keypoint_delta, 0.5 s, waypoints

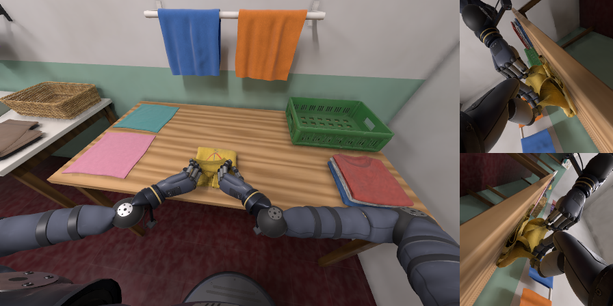R 7 422 344, 4 13 99, -100 -1 4, 1, tips 16 41 123, 21 57 125, 5 57 125, -12 52 122, -28 55 109. L -137 422 350, 10 13 99, -99 1 10, 0, tips 16 -42 121, 21 -57 125, 4 -57 124, -12 -53 121, -27 -55 109. Base. Head 8 45. Camera 502, 0 71 71, 100 0 0

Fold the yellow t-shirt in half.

R499543489495462503504463502t500512495i500492498m499497498r500500500l500500500 L499543486500462502500462502t501493497i499508497m500501500r500500500 B500500500
